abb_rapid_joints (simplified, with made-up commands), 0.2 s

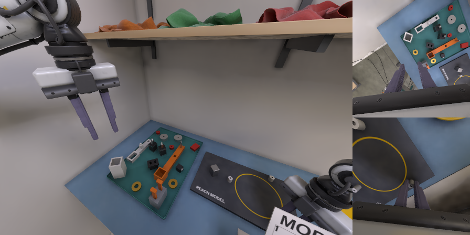R joints 105 57 -124 110 -74 64 -81, 387 -242 33, -13 20 -97, -82 -57 0, 17. L joints 142 64 -107 115 -57 108 -70, 334 300 324, 0 0 -100, 84 -54 0, 40. Torso joints 339. Base. Camera 154 29 530, 80 27 -54, 32 -95 0
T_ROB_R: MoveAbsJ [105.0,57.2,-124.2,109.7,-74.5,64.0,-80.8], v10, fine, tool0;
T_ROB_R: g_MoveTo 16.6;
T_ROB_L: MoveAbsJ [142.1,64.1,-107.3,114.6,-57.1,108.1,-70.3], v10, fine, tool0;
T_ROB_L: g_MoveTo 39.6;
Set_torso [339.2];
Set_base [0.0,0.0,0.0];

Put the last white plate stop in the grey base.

T_ROB_R: MoveAbsJ [104.9,57.2,-124.2,109.6,-74.5,63.8,-80.8], v10, fine, tool0;
T_ROB_R: g_MoveTo 26.6;
Set_base [-0.1,0.0,0.0];
